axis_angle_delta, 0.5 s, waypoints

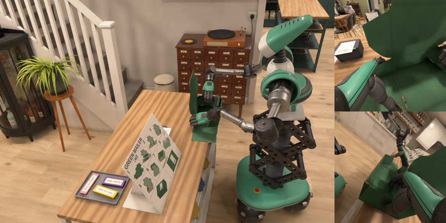R 458 -67 860, -1 24 -97, -3 97 24, 59, tips 15 9 124, 21 83 126, 4 83 125, -13 83 121, -27 85 109. L 468 168 852, -1 -54 -84, -100 -4 3, 96, tips 15 28 113, 21 -125 110, 4 -122 115, -13 -121 113, -28 -117 92. Base. Camera 247 1603 1884, 25 -80 -55, -96 -26 -6

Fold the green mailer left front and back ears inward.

right position: 0.0 0.1 0.0; rotation: -0.53 0.82 -0.21 0.1; gripper: 3.9; thumb: 0.1 1.0 -0.1; index: 0.0 -0.4 0.0; middle: 0.0 -0.3 -0.1; ring: 0.0 -0.6 0.0; little: 0.0 -0.6 0.0
left position: 0.0 0.0 0.0; rotation: 0.61 0.76 -0.21 0.1; thumb: 0.0 -0.1 0.1; index: 0.0 0.3 0.2; middle: 0.0 0.1 0.1; ring: 0.0 0.2 0.1; little: 0.0 0.2 0.2
base: 0.0 0.0 0.0
